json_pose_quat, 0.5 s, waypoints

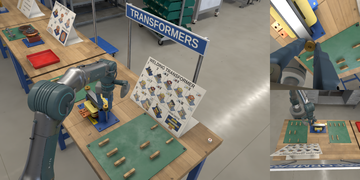R 513 316 132, 0 -1 -100, 69 -72 0, 31. Base. Camera 114 -413 929, 48 61 -63, 81 -59 4
{"arm": {"position": [0.513, 0.316, 0.132], "rotation": [0.002, 0.929, 0.371, -0.002], "gripper": 0.031}, "base": [0.000, 0.000, 0.000]}

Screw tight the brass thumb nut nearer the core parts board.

{"arm": {"position": [0.519, 0.325, 0.133], "rotation": [0.003, 0.751, 0.660, -0.002], "gripper": 0.046}}
